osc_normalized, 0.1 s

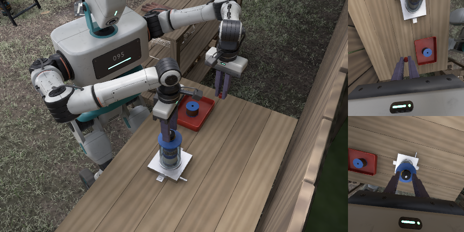R 485 -38 987, 0 1 -100, 44 -90 -1, 44. L 484 200 1014, 0 0 -100, -95 -30 0, 15. Base. Camera 1009 -464 1819, -51 43 -74, 65 76 0

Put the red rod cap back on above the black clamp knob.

[-0.001, -0.001, 0.002, 0.002, 0.002, -0.048, 0.57, 0.000, 0.000, 0.000, 0.000, 0.000, 0.000, 1.00, 0.000, 0.000, 0.000]
